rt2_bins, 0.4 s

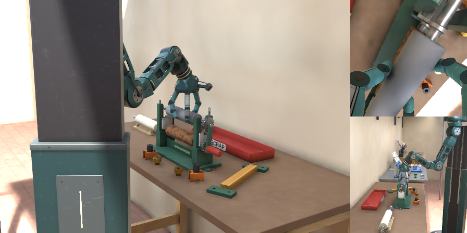R 438 -295 177, -1 0 -100, -49 87 1, 65, tips 0 -34 159, 38 22 153, -39 22 153. Base. Camera -1206 -201 574, 97 -3 -24, -3 -100 1

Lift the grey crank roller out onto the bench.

0 126 136 177 128 128 121 168 128 128 128 128 128 128 128 128 128 128 128 128
